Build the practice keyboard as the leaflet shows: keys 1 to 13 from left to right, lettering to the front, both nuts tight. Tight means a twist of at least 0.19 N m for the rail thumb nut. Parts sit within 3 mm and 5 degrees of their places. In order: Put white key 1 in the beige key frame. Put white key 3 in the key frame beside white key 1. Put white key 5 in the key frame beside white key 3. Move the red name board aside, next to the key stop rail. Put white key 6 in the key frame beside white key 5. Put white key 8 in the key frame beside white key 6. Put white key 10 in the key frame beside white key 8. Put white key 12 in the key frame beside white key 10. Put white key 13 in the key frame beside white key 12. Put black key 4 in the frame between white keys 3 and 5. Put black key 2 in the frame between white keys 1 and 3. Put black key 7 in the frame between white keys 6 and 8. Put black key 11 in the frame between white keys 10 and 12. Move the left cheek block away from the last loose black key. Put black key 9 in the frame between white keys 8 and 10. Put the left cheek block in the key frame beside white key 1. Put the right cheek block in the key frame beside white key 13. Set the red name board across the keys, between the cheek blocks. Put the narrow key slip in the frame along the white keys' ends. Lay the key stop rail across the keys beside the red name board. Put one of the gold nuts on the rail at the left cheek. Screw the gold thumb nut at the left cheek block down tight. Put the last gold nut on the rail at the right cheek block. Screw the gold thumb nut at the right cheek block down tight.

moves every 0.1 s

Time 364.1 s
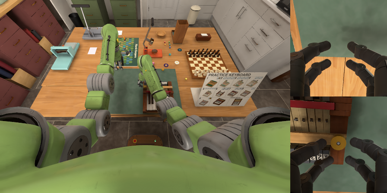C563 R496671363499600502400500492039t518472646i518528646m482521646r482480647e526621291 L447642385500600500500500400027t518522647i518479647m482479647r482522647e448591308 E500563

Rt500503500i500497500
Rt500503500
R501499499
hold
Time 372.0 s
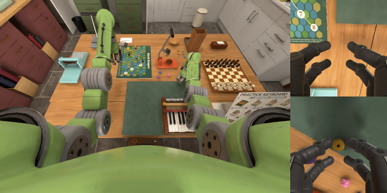C563 R580682380500600500419500442018t518483646i518517647m482517646r482483646e562611305 L448625382500600500500500400027t518522647i518479647m482479647r482522647e447581307 E500563

R500512498
R500512498
R499511498
R499508499
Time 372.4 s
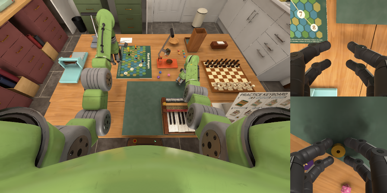C564 R580687380500600500418500442018t518483646i518517647m482517646r482483646e562611306 L448626382500600500500500400027t518522647i518479647m482479647r482522647e447581307 E500563

R499504499
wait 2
R500499498t500502500i500497500m500498500r500502500
Rt500504500i500495500m500496500r500504500
Ri500495500m500495500
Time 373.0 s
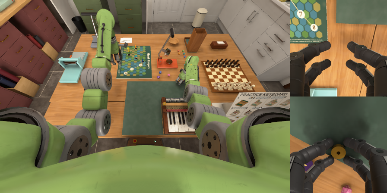C563 R580688380500600500419500442015t518485646i518516647m482515646r482484646e562611306 L448626382500600500500500400027t518522647i518479647m482479647r482522647e447581307 E500563

Rt500504500i500494499m500495500r500504500
Rt500504500i500494499m500495500r500504500
Rt500504500i500495500m500495500r500504500
R499499498t500504500i500496500m500495500r500504500
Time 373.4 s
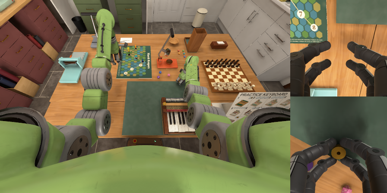C564 R580688380500600500419500442003t519490646i518509646m482510647r482489646e562611306 L448626382500600500500500400027t518522647i518479647m482479647r482522647e447581307 E500563

Rt500504500i500496500m500495500r500505500
Rt500504500i500496500m500495500
Rt500504500r500505500
Rt500502499i500496498m500495498r500504498
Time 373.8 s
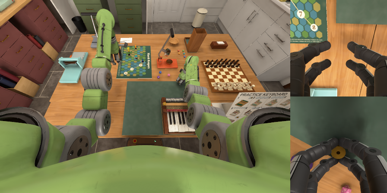C563 R580688380500600500419500442000t519493647i518507647m482507647r482492647e562611306 L448626382500600500500500400027t518522647i518479647m482479647r482522647e448581307 E500563

Rt500505497i500491495m500491495r500508495
Rt500510495i500484493m500484492r500515493
Rr500514494
Ri500486494
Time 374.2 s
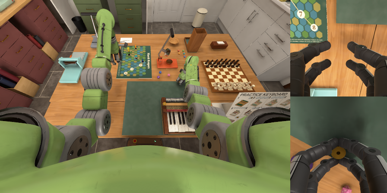C564 R580688380500600500419500442000t519494646i518505646m482505646r482494646e562611306 L448626382500600500500500400027t518522647i518479647m482479647r482522647e447581307 E500563

Rt500507498i500490496m500490496r500509496
hold
R500498499t500507497
R500490498
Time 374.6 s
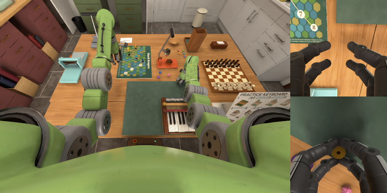C563 R580688380500600500419500442000t519494647i518505647m482506647r482494646e562611306 L448625382500600500500500400027t518522647i518479647m482479647r482522647e448581307 E500563

R500480496
R501472488
R502471479500495500500t500508496i500488494m500488494r500511495
R503478476499478500500i500487494m500487494r500512495
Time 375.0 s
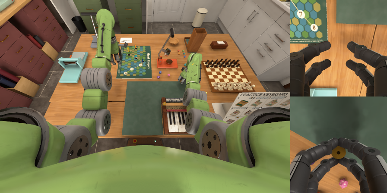C564 R580679376500600501420500440000t519494647i518506647m482505647r482494646e561615300 L448626382500600500500500400027t518522647i518479647m482479647r482522647e447581306 E500563

R503486477499460500500t500509495i500485493m500485493r500514494
R504488471499451500500
R505487462499449500500
R506485457499449499500i500486493
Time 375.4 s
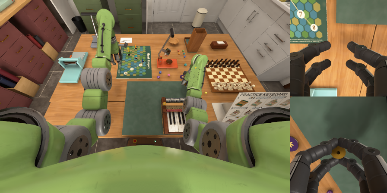C564 R582673364500600501471500404000t519494646i518505647m482505647r482494646e560619290 L448626382500600500500500400027t518522647i518479647m482479647r482522647e447581307 E500563

R506485456499449500500
R506485455499449500500
R506485456499449500500
R506485457499449500500
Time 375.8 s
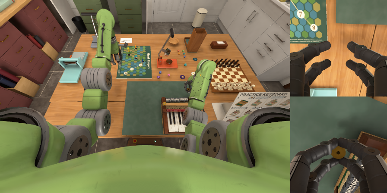C563 R585667346500600501543501410000t519494646i518505647m482505647r482494646e558620275 L448625382500600500500500400027t518522647i518479647m482479647r482522647e447581307 E500563

R506485457499449500500
R506485456499449500500
R506486458499450499500
R504489466499451499500
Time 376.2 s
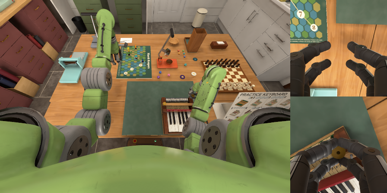C563 R588660329500600501592500461000t519494646i518505647m482505647r482494646e555616260 L448626383500600500500500400027t518522647i518479647m482479647r482522647e447581307 E500563

R503493475498455500500
R503503479498471500500
R503513480e494496486
R502517487e495502490
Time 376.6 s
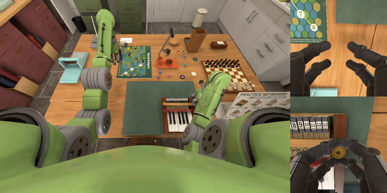C563 R589662320500600500600500504000t519494646i518505647m482505647r482494646e552613253 L448626383500600500500500400027t518522647i518479647m482479647r482522647e448581308 E500563

R501515494500500500500e498504496
R500510498
hold
hold
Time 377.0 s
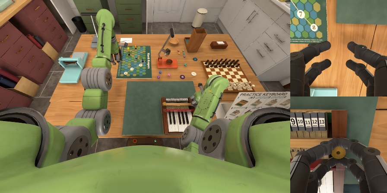C563 R589666318500600500600500504000t519494646i518505647m482505647r482494646e551614252 L448626383500600500500500400027t518522647i518479647m482479647r482522647e447581307 E500563

hold
R499499499500501500500
R500500499500504500500
R501502500500506500500
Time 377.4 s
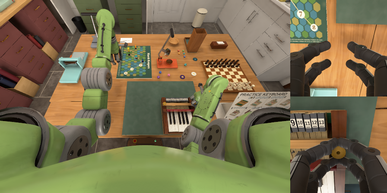C563 R589666318500600500600500500000t519494646i518505647m482505647r482494646e551614252 L448626383500600500500500400027t518522647i518479647m482479647r482522647e448581307 E500563

R501502500500507500500
R500502499500505500500
R500503499
R500503499
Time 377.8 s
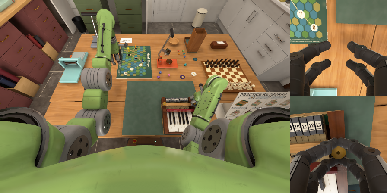C563 R590668319500600500600500495000t519494646i518505646m482505647r482494646e551615252 L448626383500600500500500400027t518522647i518479647m482479647r482522647e447581307 E500563

R499503499
R499503499t500506498i500491496m500490496r500509496
R500504499m500490495r500510495
R500503498m500491496r500509496
